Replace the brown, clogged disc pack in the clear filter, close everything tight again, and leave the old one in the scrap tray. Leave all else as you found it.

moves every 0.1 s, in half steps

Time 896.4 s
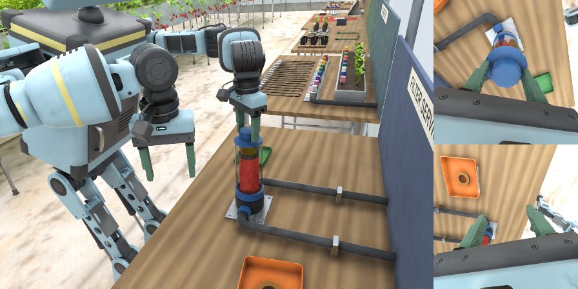C528 R473588383501600500400501495072e400543357 L515600444500600500452500588059e501549521

hold
L500500500500500500500
hold
hold
L500500500500500500476
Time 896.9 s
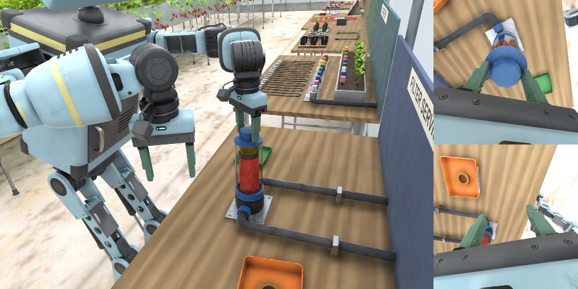C528 R473588383501600500400501495072e400543357 L515600444500600500451500587059e501549521

hold
hold
hold
L502500499500526500500
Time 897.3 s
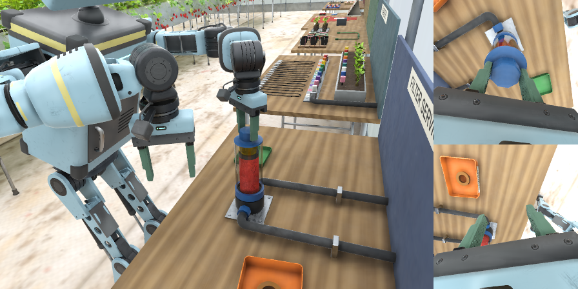C528 R473588383501600500400501495072e400543357 L515600445500600500453500588048e501549521

L502500499500572500500e500496500
L502500499498602501500
L500500497498612501500
L500500497498614501500e500500500
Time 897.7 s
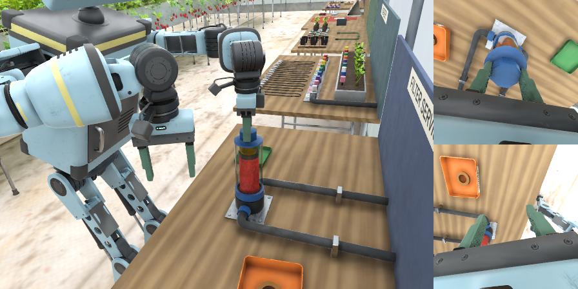C528 R473588383501600500400501495072e400543357 L515600445500600500525500597048e501550521

L500500497498616501500
L500500497498616501500
L499500496498616501500e499500498
L499500496498614501500
